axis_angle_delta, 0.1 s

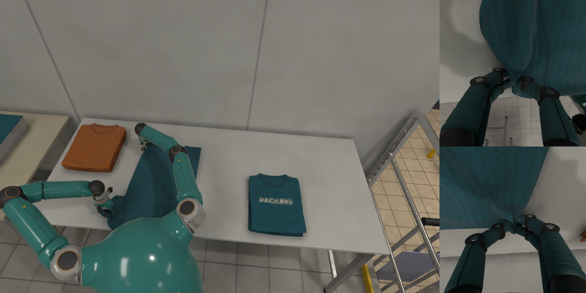R 764 -233 22, 34 -18 -92, 50 86 2, 3, tips 0 -10 145, 12 10 147, -12 10 146. L 385 90 25, 0 -1 -100, -64 -77 1, 0, tips 0 11 147, 12 -6 148, -12 -6 148. Base. Camera -461 -50 1332, 59 -32 -74, -44 -90 4

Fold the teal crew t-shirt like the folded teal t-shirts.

right position: 0.0 -0.1 -0.2; rotation: -0.85 0.53 0.04 0.2; gripper: 0.0; thumb: 0.0 0.5 0.0; index: 0.0 -0.6 -0.1; middle: 0.0 -0.5 0.0
left position: 0.0 0.0 0.0; gripper: 0.0; thumb: 0.0 -1.9 -1.0; index: 0.0 1.6 -0.8; middle: 0.0 1.5 -0.8
base: 0.0 0.0 0.0
